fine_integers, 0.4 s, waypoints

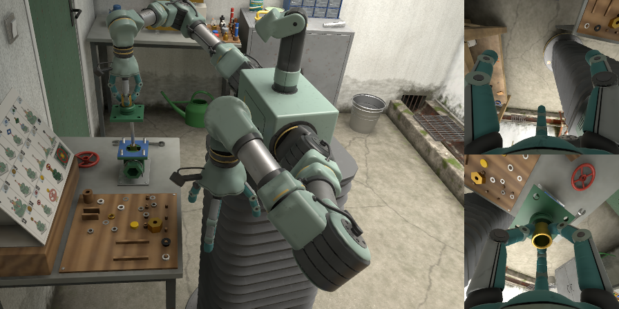R 409 -343 318, 0 1 -100, -7 -100 -1, 25, tips 0 -20 146, 18 9 146, -17 11 146. L 278 297 366, 0 0 -100, 50 -87 0, 142, tips 0 82 147, 71 -41 147, -71 -41 147. Base. Camera 487 890 967, -29 -77 -57, -95 29 9
40914,-34283,31789,-31298,1034,-67,2485,0,-2032,14597,1822,942,14610,-1745,1065,14602,27803,29719,36613,-30364,-8055,2,14210,0,8200,14657,7109,-4105,14653,-7109,-4104,14653,0,0,0

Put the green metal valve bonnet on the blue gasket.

39408,-37491,29979,-31352,981,-20,994,0,287,13383,-1009,-742,12691,1096,-516,12684,27817,29666,36620,-30370,-8056,8,14210,0,8202,14656,7109,-4105,14653,-7109,-4104,14653,-2,5,-2
